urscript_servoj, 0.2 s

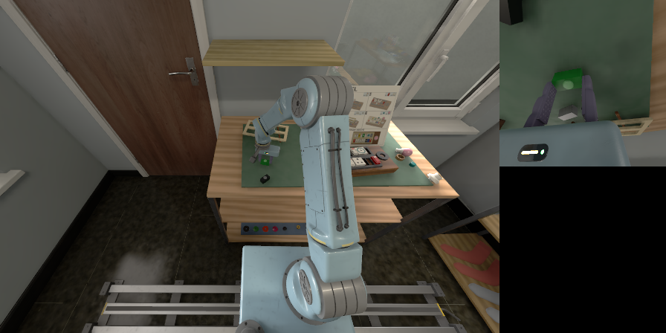R joints -8 40 11 101 -23 47 26, 563 139 37, 0 1 -100, 24 97 0, 41. Torso joints 414. Base. Camera 17 186 636, 64 1 -77, 2 -100 0
servoj([-0.1314, 0.6954, 0.1973, 1.7660, -0.4000, 0.8131, 0.4620])
rq_move(110)
set_torso([0.414])
set_base([0.000, 0.000, 0.0000])

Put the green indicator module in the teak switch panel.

servoj([-0.1265, 0.6824, 0.1987, 1.7650, -0.3998, 0.8291, 0.4543])
rq_move(144)
